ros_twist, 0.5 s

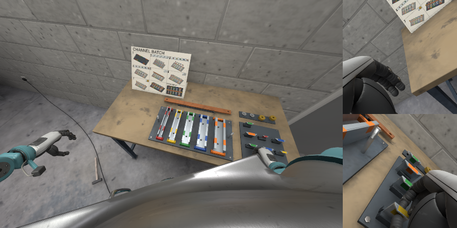R 144 -467 21, 9 -6 -99, 83 -55 10, 0, tips 18 34 107, 19 56 109, 6 43 73. L 401 380 136, 13 -3 -99, -96 26 -14, 50, tips 15 -14 125, 21 -79 126, 4 -79 125. Base. Head -15 55. Camera 110 -18 638, 55 -15 -82, -26 -97 0

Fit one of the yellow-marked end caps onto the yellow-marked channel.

right_twist: {linear: {x: 0.004, y: -0.002, z: -0.001}, angular: {x: 0.00, y: 0.00, z: 0.00}}
right_gripper: {position: 0.000}
right_thumb: {thumb_x: 0.000, thumb_y: 0.010, thumb_z: 0.000}
right_index: {index_x: -0.001, index_y: 0.007, index_z: -0.002}
right_middle: {middle_x: 0.000, middle_y: 0.000, middle_z: 0.000}
left_twist: {linear: {x: 0.000, y: 0.000, z: 0.000}, angular: {x: 0.00, y: 0.00, z: 0.00}}
left_gripper: {position: 0.051}
left_thumb: {thumb_x: 0.000, thumb_y: 0.000, thumb_z: 0.000}
left_index: {index_x: 0.000, index_y: 0.000, index_z: 0.000}
left_middle: {middle_x: 0.000, middle_y: 0.000, middle_z: 0.000}
cmd_vel: {linear: {x: 0.000, y: 0.000}, angular: {z: 0.000}}
head: {pan: 0.00, tilt: 0.00}
